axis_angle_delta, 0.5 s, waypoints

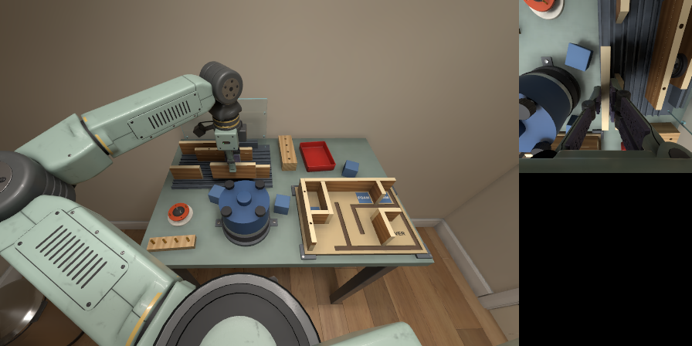R 659 -41 101, 0 0 -100, 97 -24 0, 11. Base. Head -14 49. Camera 232 -18 542, 64 -16 -75, -24 -97 0

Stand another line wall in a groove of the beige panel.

position: -3.6 -4.6 7.9; rotation: 0.00 0.02 -1.00 19.8; gripper: 0.0
base: 0.0 0.0 0.0
head: 0.1 0.0
